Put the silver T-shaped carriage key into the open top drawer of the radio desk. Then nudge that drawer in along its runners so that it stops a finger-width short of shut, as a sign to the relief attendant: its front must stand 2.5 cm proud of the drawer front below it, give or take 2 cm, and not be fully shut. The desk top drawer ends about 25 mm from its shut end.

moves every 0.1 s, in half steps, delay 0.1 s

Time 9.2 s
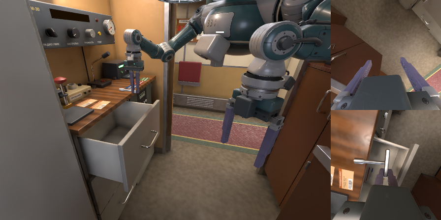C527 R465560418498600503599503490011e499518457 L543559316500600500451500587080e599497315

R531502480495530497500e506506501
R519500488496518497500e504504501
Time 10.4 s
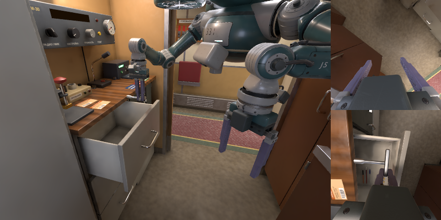C527 R471569415500600500596500473011e501526458 L543568316500600500451500587080e599504315

R500542500e500542502 L500542500e500542500
R500542500e500542502 L500540500e500542500
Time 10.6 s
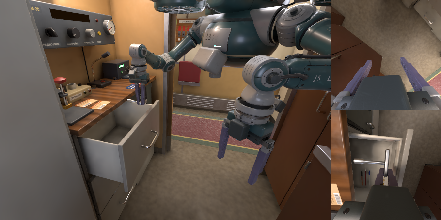C527 R471574415500600500596500473011e501531458 L543573316500600500451500587080e599509316

R500540500e500542500 L500542500e500542500
R500536500e498540500 L500538500e500540500
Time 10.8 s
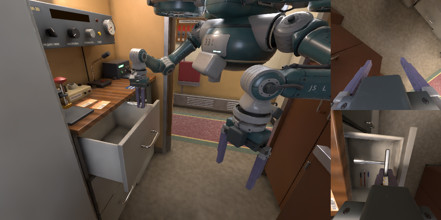C527 R471579415500600500596500473011e501535458 L543578316500600500451500587080e599513316

R498524500e496534499 L500524500e500534498
hold
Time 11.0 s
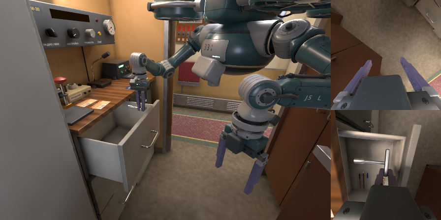C527 R471582415500600500596500473011e501539458 L543582316500600500451500587080e599518316

hold
R500498500
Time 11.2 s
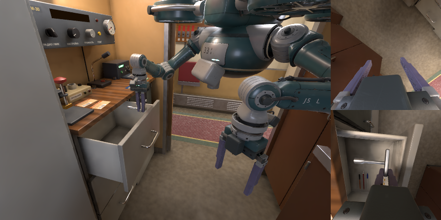C527 R471583415500600500596500473011e500542458 L543582316500600500451500587080e599520315

hold
hold
R494522501
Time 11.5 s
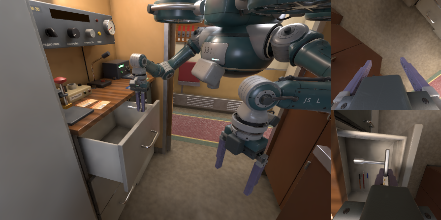C527 R471583415500600500596500473011e500541458 L543582316500600500451500587080e599520315

R487548503
R476570507
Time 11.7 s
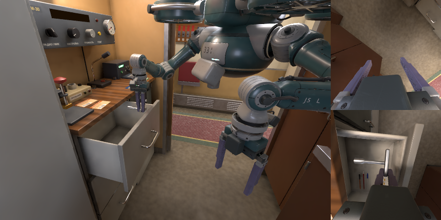C527 R470584415500600500596500473011e500542458 L543582316500600500451500587080e599520315

R465582511
R465590509
